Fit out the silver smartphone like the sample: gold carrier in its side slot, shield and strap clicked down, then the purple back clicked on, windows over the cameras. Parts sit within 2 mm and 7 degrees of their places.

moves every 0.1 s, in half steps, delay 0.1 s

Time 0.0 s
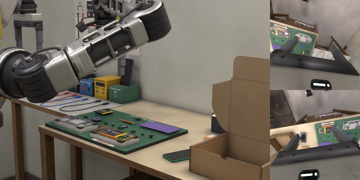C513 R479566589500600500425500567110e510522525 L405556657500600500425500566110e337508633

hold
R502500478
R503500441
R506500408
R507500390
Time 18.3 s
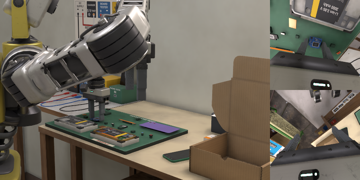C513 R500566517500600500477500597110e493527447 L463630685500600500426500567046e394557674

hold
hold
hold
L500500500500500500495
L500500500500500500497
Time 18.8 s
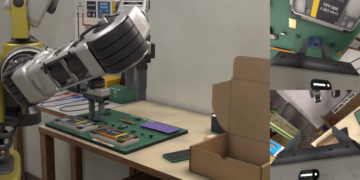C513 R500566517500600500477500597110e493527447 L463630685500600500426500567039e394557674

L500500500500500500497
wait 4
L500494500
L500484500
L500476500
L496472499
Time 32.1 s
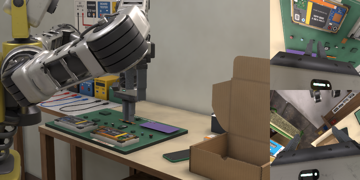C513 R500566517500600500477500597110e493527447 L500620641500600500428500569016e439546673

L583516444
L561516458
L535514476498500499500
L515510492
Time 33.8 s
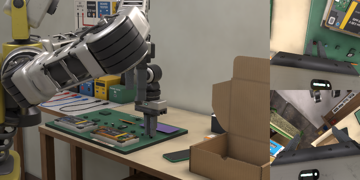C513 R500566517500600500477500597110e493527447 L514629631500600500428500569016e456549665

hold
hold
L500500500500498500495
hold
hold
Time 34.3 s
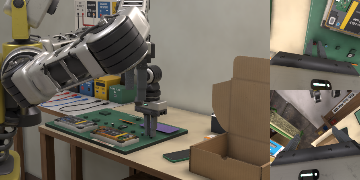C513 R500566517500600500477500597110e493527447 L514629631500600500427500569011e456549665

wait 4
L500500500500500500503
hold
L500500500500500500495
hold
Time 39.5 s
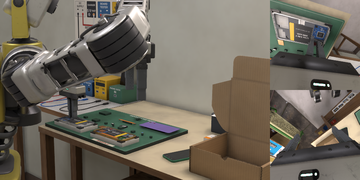C513 R500566517500600500477500597110e493527447 L440626680500600500429500570014e370565661

hold
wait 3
L500494500
L504486499
L525476492
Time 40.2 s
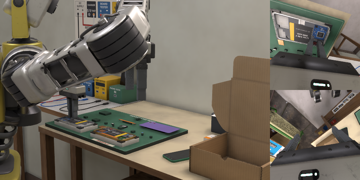C513 R500566517500600500477500597110e493527447 L440625680500600500429500570015e371565661

L552472483500502500503
L575476477
L588484474e578480548
L593494471e585474546
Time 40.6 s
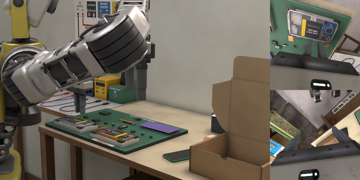C513 R500566517500600500477500597110e493527447 L452620676500600500430500571018e383561669

L594500474e593468539
L593508471
L586514473
L561520479500502500500
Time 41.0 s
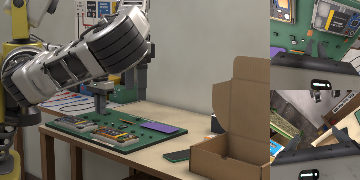C513 R500566517500600500477500597110e493527447 L473621670500600500430500571018e404554676

L536518489
L516514496
L506510500
hold
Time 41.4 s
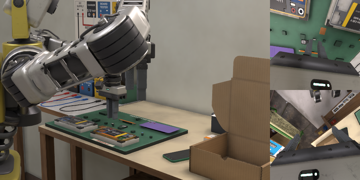C513 R500566517500600500477500597110e493527447 L480624668499600500430500571018e411552677

hold
L500500500
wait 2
L500512500500498500500
L501522498500496500500
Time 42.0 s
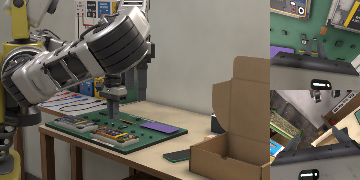C513 R500566517500600500477500597110e493527447 L480625668500600500430500571018e411552677

L501520498500496500500
L500512500
L500508500
hold
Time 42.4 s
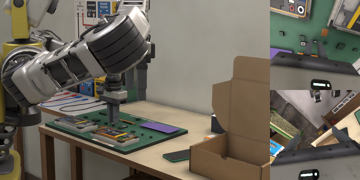C513 R500566517500600500477500597110e493527447 L480629668500600500428500570018e412552677

L500502500
L500502500500500500494
L500500500
hold
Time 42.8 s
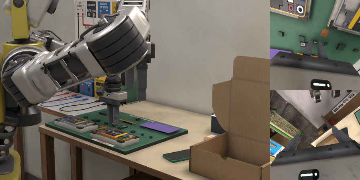C513 R500566517500600500477500597110e493527447 L480630667500600500428500570012e412552677

hold
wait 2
L500500500500500500503
hold
L500500500500500500495
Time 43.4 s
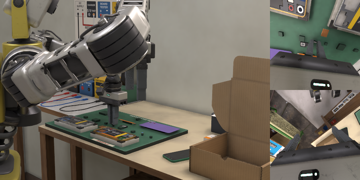C513 R500566517500600500477500597110e493527447 L480629667500600500428500570015e412552677

hold
hold
hold
hold
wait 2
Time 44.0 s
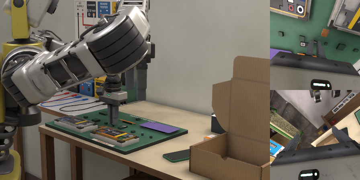C513 R500566517500600500477500597110e493527447 L480629667500600500428500570011e412552677

L500500500500500500497
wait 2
L500494500
L500486500
L500478500
L496474501
L473470507
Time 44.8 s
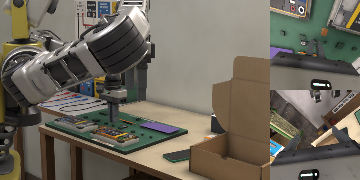C513 R500566517500600500477500597110e493527447 L480626667500600500429500570011e410552677

L448468515
L426474520
L411484524
L404494526500502500500e398542462
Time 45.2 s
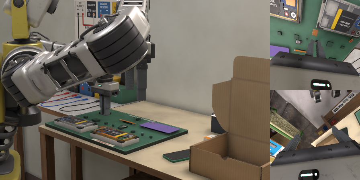C513 R500566517500600500477500597110e493527447 L467620671500600500428500570011e393557674

L404500526e407546454
L406508526
L411516524
L433520517
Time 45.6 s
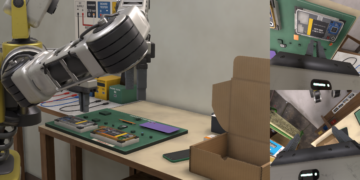C513 R500566517500600500477500597110e493527447 L446620677501600500429501570011e373565663

L464518511
L484512506
L493510502
hold
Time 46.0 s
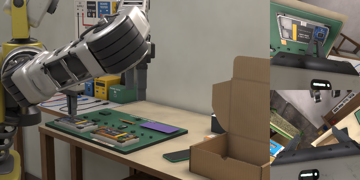C513 R500566517500600500477500597110e493527447 L439624679500600500429500571011e369566660

hold
L500500500
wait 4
L500504500
L500508500
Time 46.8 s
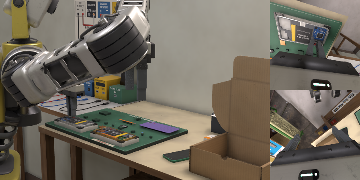C513 R500566517500600500477500597110e493527447 L439624679500600500429500570011e369566660

L500508500
L500506500
L500506500
hold
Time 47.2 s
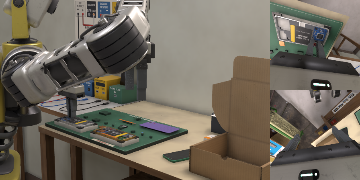C513 R500566517500600500477500597110e493527447 L439626679500600500429500570011e369566660

hold
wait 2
L500500500500500500505
hold
hold
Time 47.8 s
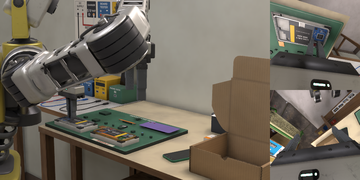C513 R500566517500600500477500597110e493527447 L439626679500600500429500570016e369565660

hold
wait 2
L500494500e501508498
L504486499
L525480486
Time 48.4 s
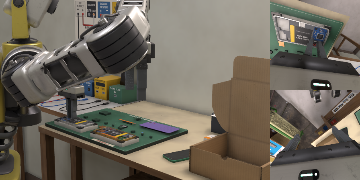C513 R500566517500600500477500597110e493527447 L439625679500600500429500570016e370566660

L551478472
L572478461
L585482452
L590488450
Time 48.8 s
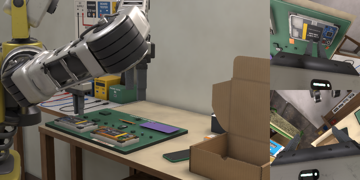C513 R500566517500600500477500597110e493527447 L451621672500600500429500570016e382562668

L592492450
L592496450
L593498448
L592498450
